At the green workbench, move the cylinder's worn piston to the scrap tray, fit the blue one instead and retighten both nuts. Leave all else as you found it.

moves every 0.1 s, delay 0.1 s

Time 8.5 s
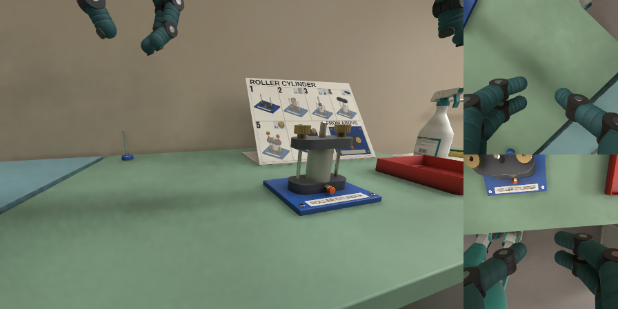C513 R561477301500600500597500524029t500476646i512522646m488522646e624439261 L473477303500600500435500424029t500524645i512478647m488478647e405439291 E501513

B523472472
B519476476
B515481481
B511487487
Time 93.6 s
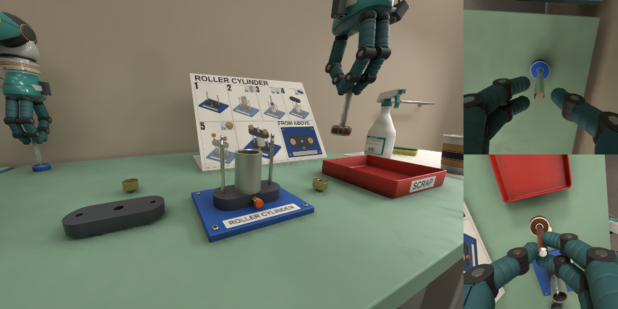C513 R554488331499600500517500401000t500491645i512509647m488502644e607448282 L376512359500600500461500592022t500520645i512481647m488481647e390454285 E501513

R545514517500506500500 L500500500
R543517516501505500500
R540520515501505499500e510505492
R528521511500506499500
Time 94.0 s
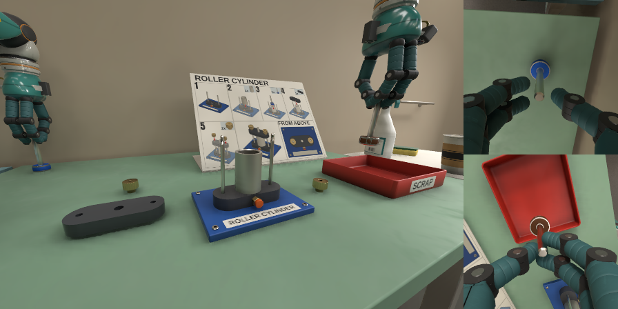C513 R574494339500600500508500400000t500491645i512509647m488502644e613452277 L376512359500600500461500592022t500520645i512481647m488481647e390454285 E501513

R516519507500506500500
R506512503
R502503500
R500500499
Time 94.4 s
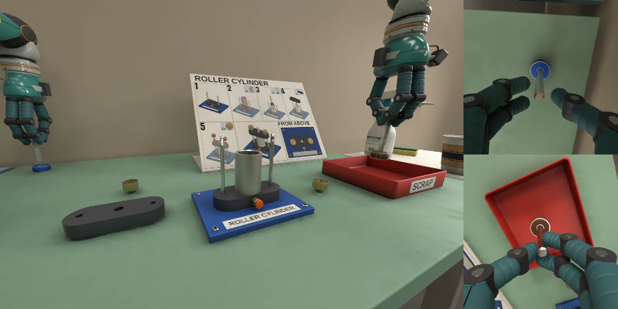C513 R582502342500600499501499400000t500491645i512509647m488502644e615455276 L376512359500600500461500592022t500520645i512481647m488481647e390455285 E501513

hold
Rt500506498i500490496 Lt500497500i500505499m500504500
R500503500 Lt500496500i500506499m500505500
R500506500501500500500 Li500506499m500505500
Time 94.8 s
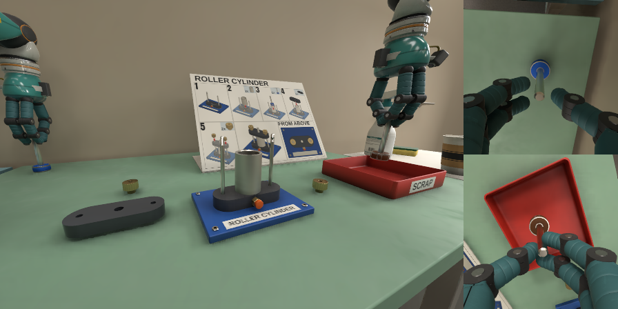C513 R582503342500600500501500400000t500491645i512509647m488502644e615455276 L376512359500600500461500592018t500518645i512483647m488482647e390455285 E501513

R500508500 Lt500496500i500505500m500505500
R500509500 Lt500496500i500504500m500505500
R500515500 Lt500496500i500504500m500505500
R500519500 Lt500496500i500505500m500505500
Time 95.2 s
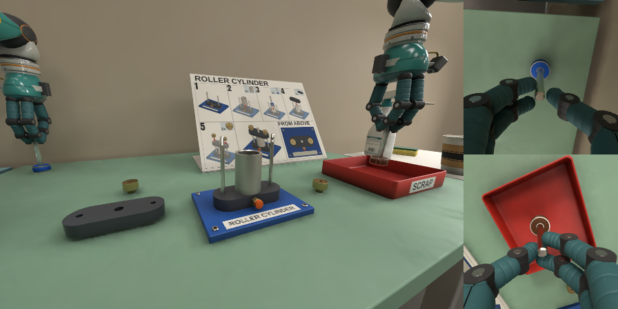C513 R582507342500600500501500400000t500491645i512509647m488502644e616457275 L376512359500600500461500592008t500513645i512489646m488488647e390455285 E501513

R500516500 Lt500496500i500505500m500505500
R500509500 Lt500501500i500499500m500505500
R499503501 Lt500498499i500503499m500501499
Lt500495497i500505497m500502498
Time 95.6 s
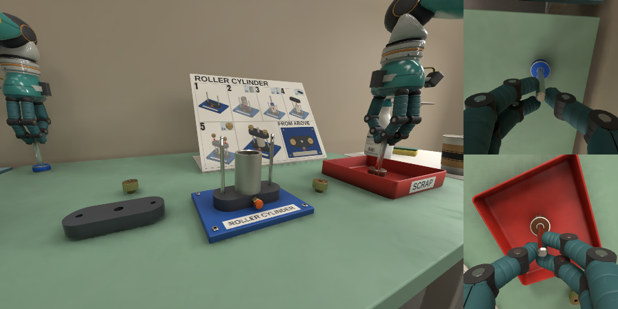C513 R582512342500600500501500400000t500491645i512509647m488502644e616459275 L376512359499600500461500592003t500512646i512490647m488493647e390455285 E501513

R500500500 Lt500492496i500508496m500504497
Lt500493497i500507497
L500495500
L500490500i500507497
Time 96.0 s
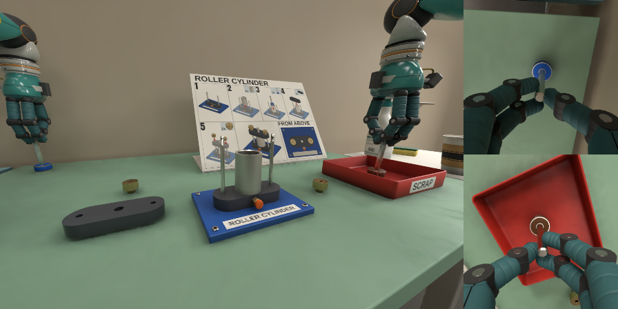C513 R582513342500600500501500400000t500491645i512509647m488502644e616459275 L376512359500600500461500592000t500510644i512490646m488497644e390455285 E501513

L501487500i500508497
L501487500
L500492500
hold
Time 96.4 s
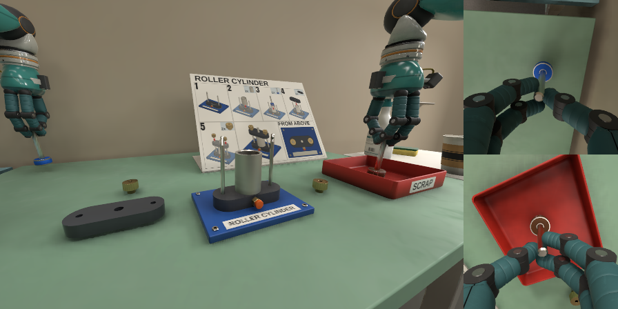C513 R582512342500600500501500400000t500491645i512509647m488502644e616459275 L376508359500600500461500592000t500509644i512490647m488498644e391453285 E501513

hold
R500499500t500504498i500492497
Rt500501499i500497499
Rt500499500i500501500m500501500
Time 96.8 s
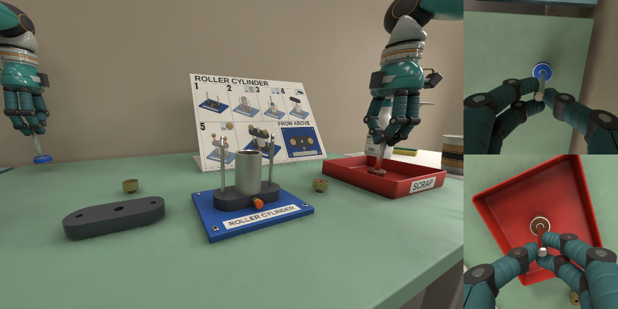C513 R582512342500600500501500400000t500491645i512510647m488502644e616459275 L376507359500600500461500592000t500509644i512490647m488498644e391453286 E501513

R500499500t500498500i500502500m500503500
Rt500497500i500503500m500504501
R500498500t500496500i500504500m500505501
R500491499t500489500i500511499m500515501
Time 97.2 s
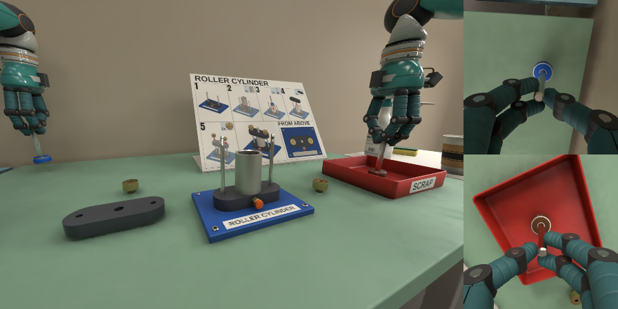C513 R582512342500600500501500400003t500488645i512512647m488504644e616459275 L376507359500600500461500592000t500509644i512490647m488498644e391453286 E501513

R499483499t500487500i500512499m500518501
R495479498500499500500t500490500m500515501
R488481495500496500500m500509501
R474492490500493500500
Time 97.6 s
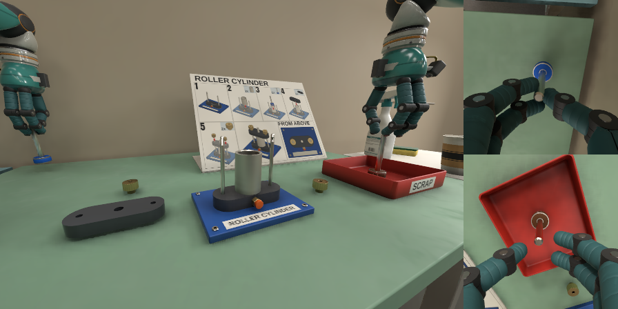C513 R581505341500600501503501400030t500475645i512524646m488522646e616456276 L376507359500600500461500592000t500509644i512490647m488498644e391453286 E501513

R462503484500492500500e494498506
R457511482499491500500e492500508
R456514482499491500500
R457518482500491500500
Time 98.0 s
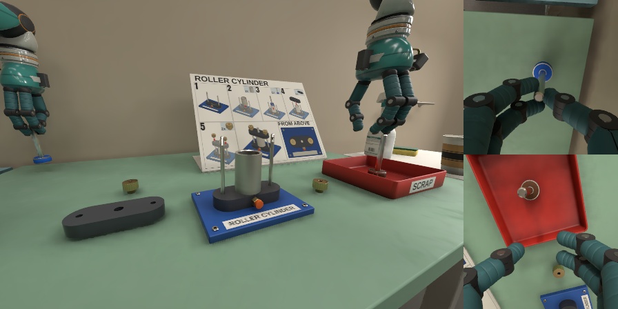C513 R567506336500600500514500401033t500474645i512525646m488524646e614456278 L376507359500600500461500592000t500509644i512490647m488498644e391453286 E501513

R458521483500490500500
R461524484500490500500
R466526486500491500500
R476525490500491500500e490509509
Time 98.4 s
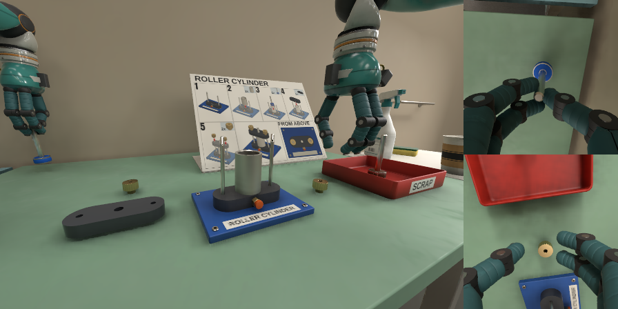C513 R547516327501600500529500404033t500474645i512525646m488524646e607462285 L376507359500600500461500592000t500509644i512490647m488498644e391453286 E501513

R487521495500491501500 Lt500496499i500509496
R495512498500494501500
hold
hold
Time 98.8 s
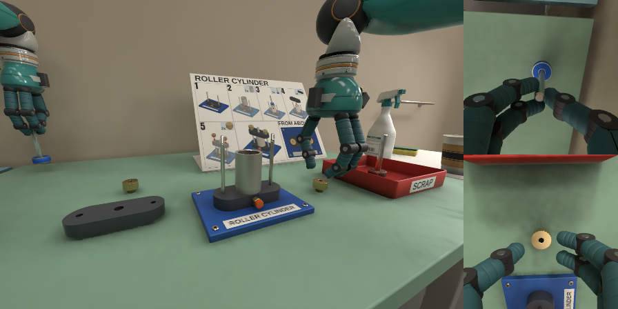C513 R542523325500600500539500408033t500474645i512525646m488524646e605464286 L376507359500600500461500592000t500510645i512490646m488498644e391452286 E501513

hold
hold
R500504500
R501508501
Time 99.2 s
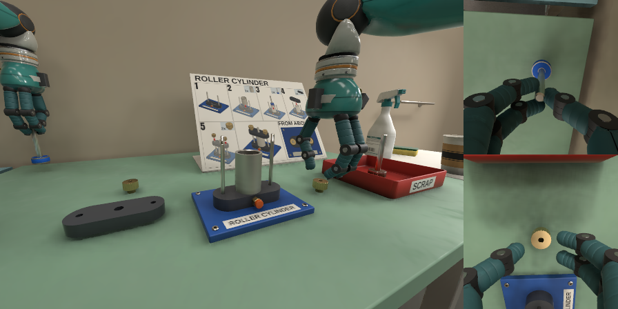C513 R542523325500600500539500408033t500474645i512525646m488524646e605464286 L376507359500600500461500592000t500510645i512490646m488498644e391453286 E501513

R500511501
R500511500
R500510500
R500507500
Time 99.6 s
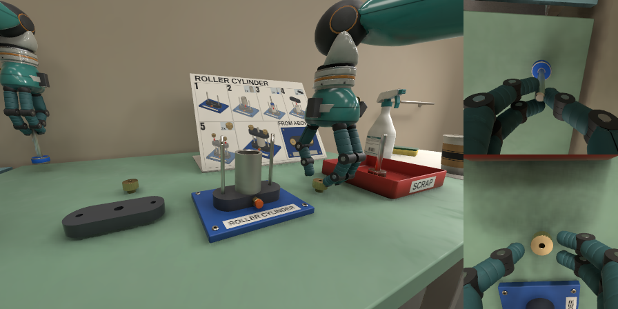C513 R542527325500600500539500408033t500474645i512525646m488524646e605466286 L376507359500600500461500592000t500510645i512490646m488498644e391453286 E501513

R500504500
hold
hold
hold
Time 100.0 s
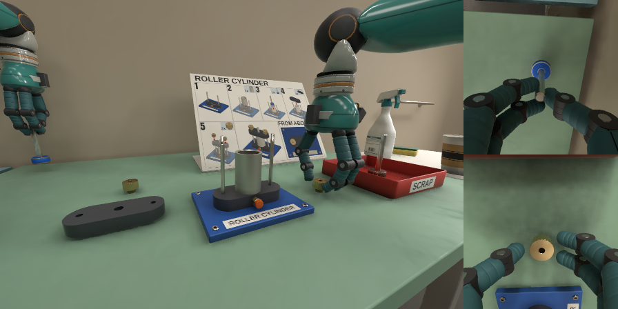C513 R542529326500600500539500408033t500474645i512525646m488524646e605467286 L376507359500600500461500592000t500510645i512490646m488498644e391453286 E501513

Rt500508500i500492500m500493500
Rt500502500i500499500m500499500
Rt500509497i500493498m500494498
Rt500505500i500495500m500496500
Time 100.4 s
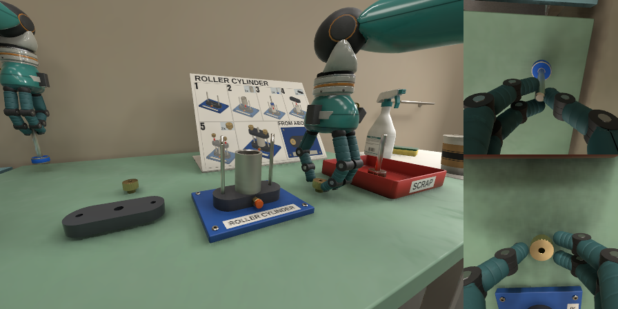C513 R542529325500600500539500408026t500478645i512521646m488521646e605467286 L376507359500600500461500592000t500510645i512490646m488498644e391453286 E501513

Rt500503501i500496501m500497501
Rt500497501i500497501
Rt500503499i500498499m500499500
Rt500512495i500493497m500493497
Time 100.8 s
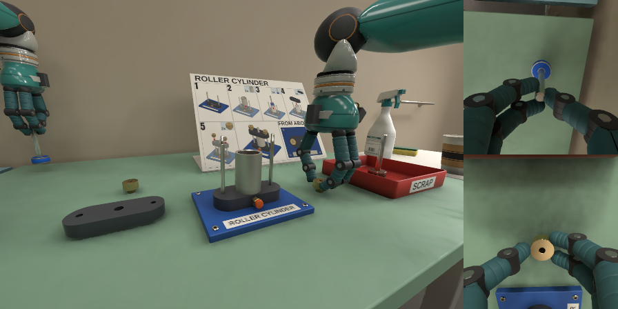C513 R542529326500600500539500408020t500480645i512517647m488518647e605467286 L376507359500600500461500592000t500510645i512490646m488498644e391453286 E501513

Rt500518492i500488495m500488495
Rt500513495i500490496m500491496
R500496500t500512496i500489496m500490497
R500490500t500513496
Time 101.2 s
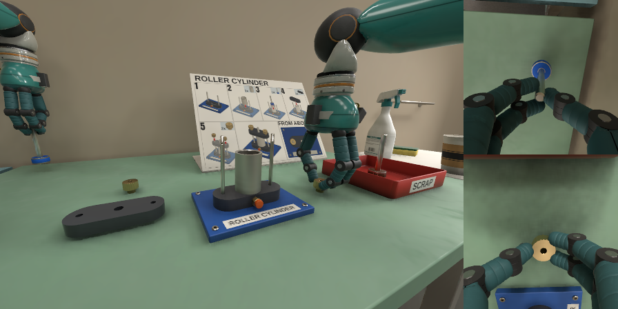C513 R542529325500600500539500408015t500484644i512516646m488517646e605467286 L376507359500600500461500592000t500510645i512490646m488498644e391453286 E501513

R500486500t500513495i500488496m500489497
R500484500t500514494m500489496
R500487500
Rm500488496
